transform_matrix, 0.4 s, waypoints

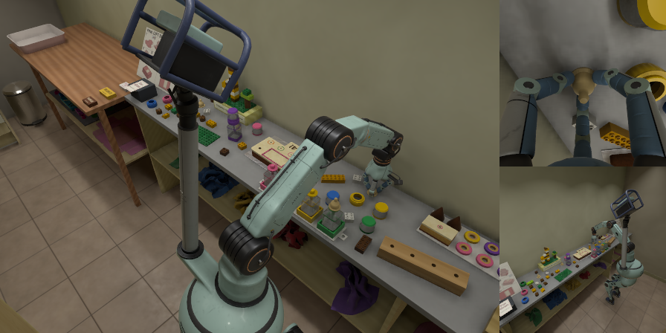R 574 -38 19, 0 0 -100, -76 64 0, 27, tips 0 -21 147, 19 11 147, -19 11 146. Base. Camera -363 -451 1001, 46 58 -67, 76 -65 -5
matrix: -0.645 -0.764 0.001 0.574 -0.764 0.645 0.001 -0.038 -0.001 0.000 -1.000 0.019; gripper: 0.027; thumb: 0.000 -0.021 0.147; index: 0.019 0.011 0.147; middle: -0.019 0.011 0.146
base: 0.000 0.000 0.000

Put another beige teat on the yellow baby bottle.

matrix: -0.657 -0.754 0.001 0.560 -0.754 0.657 0.000 -0.033 -0.001 -0.001 -1.000 0.060; gripper: 0.026; thumb: 0.000 -0.020 0.147; index: 0.018 0.011 0.146; middle: -0.018 0.011 0.146
